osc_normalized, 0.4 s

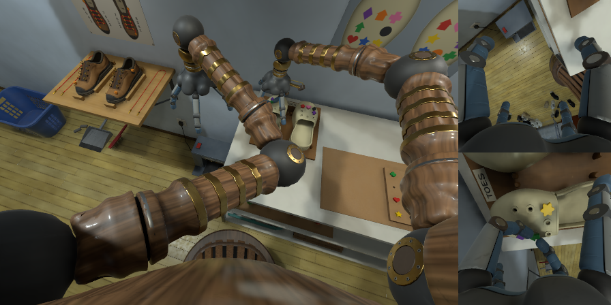R 810 -182 97, 0 0 -100, -36 93 0, 14, tips 0 -17 163, 135 0 167, 0 17 163, -137 0 165. L 633 127 258, 0 0 -100, 0 -100 0, 195, tips 0 110 179, 110 0 179, 0 -110 179, -110 0 179. Base. Camera 104 0 853, 48 2 -88, 4 -100 0

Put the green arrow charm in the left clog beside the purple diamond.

[0.001, 0.000, -0.010, 0.000, 0.000, 0.000, 0.88, 0.000, 0.000, 0.000, -0.003, 0.000, 0.007, 0.000, 0.008, 0.005, 0.000, 0.000, 0.000, 0.000, 0.000, 0.000, 0.000, 0.000, 0.000, -1.00, 0.000, 0.000, 0.000, 0.000, 0.000, 0.000, 0.000, 0.000, 0.000, 0.000, 0.000, 0.000, 0.000, 0.000, 0.000]
